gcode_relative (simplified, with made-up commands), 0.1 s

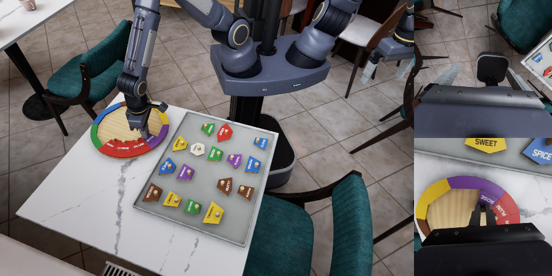R 270 -568 786, 0 0 -100, 95 -32 0, 11. L 418 171 1025, 0 0 -100, 0 -100 0, 110. Base. Camera 944 -489 1532, -62 14 -77, 22 98 0

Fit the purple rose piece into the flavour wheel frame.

T1 G91 G1 X-0.1 Y-0.5 Z-0.1 A0.0 B0.0 C0.0 S24.1
